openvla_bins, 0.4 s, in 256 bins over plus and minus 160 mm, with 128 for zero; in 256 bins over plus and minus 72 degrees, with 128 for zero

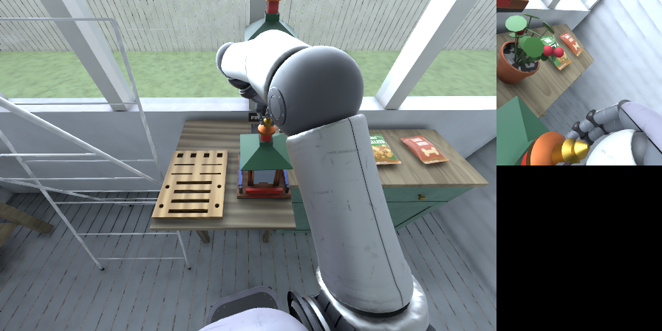R 60 -135 555, 0 63 78, 100 0 0, 18, tips 11 24 105, 20 55 105, 5 53 105, -8 36 47. Base. Head -15 51. Camera 1438, 0 -63 -78

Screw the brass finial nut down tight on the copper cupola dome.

128 128 128 128 136 137 84 127 119 129 128 134 129 128 134 129 128 128 128 128 128 128 128 128
